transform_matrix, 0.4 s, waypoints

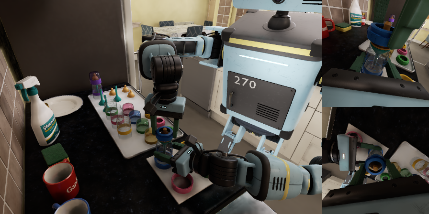R 539 -105 143, -1 1 -100, 51 -86 -1, 56. L 539 -107 66, 9 -96 -26, -100 -9 1, 55. Base. Camera 881 215 516, -61 -60 -52, -71 71 1
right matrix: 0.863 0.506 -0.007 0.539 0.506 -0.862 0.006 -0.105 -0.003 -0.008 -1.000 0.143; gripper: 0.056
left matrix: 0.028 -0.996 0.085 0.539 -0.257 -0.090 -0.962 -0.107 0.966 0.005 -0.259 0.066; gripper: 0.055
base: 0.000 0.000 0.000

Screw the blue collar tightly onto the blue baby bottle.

right matrix: 0.863 0.506 -0.007 0.538 0.506 -0.863 0.006 -0.106 -0.003 -0.008 -1.000 0.137; gripper: 0.050
left matrix: 0.029 -0.996 0.085 0.539 -0.257 -0.090 -0.962 -0.107 0.966 0.006 -0.258 0.066; gripper: 0.050
